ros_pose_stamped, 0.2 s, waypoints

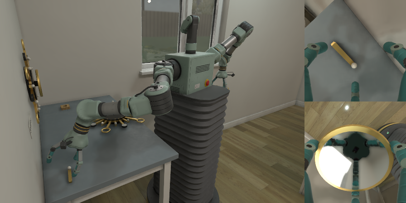R 64 -553 949, 0 0 -100, -1 100 0, 137, tips 0 -79 147, 65 38 148, -66 39 147. L 61 760 898, 16 41 -90, 43 79 44, 113, tips 0 66 146, 56 -32 146, -55 -32 146. Base. Camera -628 970 1404, 66 -67 -35, -71 -70 1
right_pose: {position: {x: 0.0638, y: -0.5531, z: 0.9491}, orientation: {x: 0.005, y: -1.000, z: 0.000, w: 0.002}}
right_gripper: {position: 0.1374}
right_thumb: {thumb_x: 0.0000, thumb_y: -0.0792, thumb_z: 0.1466}
right_index: {index_x: 0.0646, index_y: 0.0378, index_z: 0.1476}
right_middle: {middle_x: -0.0656, middle_y: 0.0386, middle_z: 0.1471}
left_pose: {position: {x: 0.0614, y: 0.7598, z: 0.8980}, orientation: {x: 0.234, y: 0.945, z: 0.225, w: 0.029}}
left_gripper: {position: 0.1134}
left_thumb: {thumb_x: 0.0000, thumb_y: 0.0657, thumb_z: 0.1464}
left_index: {index_x: 0.0561, index_y: -0.0322, index_z: 0.1464}
left_middle: {middle_x: -0.0552, middle_y: -0.0318, middle_z: 0.1462}
base: {forward: 0.0000, left: 0.0000, turn_left: 0.000}

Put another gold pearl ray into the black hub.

right_pose: {position: {x: 0.0639, y: -0.5531, z: 0.9496}, orientation: {x: 0.005, y: -1.000, z: 0.000, w: 0.002}}
right_gripper: {position: 0.1221}
right_thumb: {thumb_x: 0.0030, thumb_y: -0.0682, thumb_z: 0.1495}
right_index: {index_x: 0.0434, index_y: 0.0279, index_z: 0.1515}
right_middle: {middle_x: -0.0445, middle_y: 0.0286, middle_z: 0.1511}
left_pose: {position: {x: 0.0639, y: 0.7585, z: 0.8972}, orientation: {x: 0.348, y: 0.918, z: 0.192, w: 0.003}}
left_gripper: {position: 0.0960}
left_thumb: {thumb_x: 0.0000, thumb_y: 0.0602, thumb_z: 0.1465}
left_index: {index_x: 0.0451, index_y: -0.0263, index_z: 0.1465}
left_middle: {middle_x: -0.0443, middle_y: -0.0259, middle_z: 0.1463}
base: {forward: -0.0002, left: 0.0001, turn_left: 0.000}
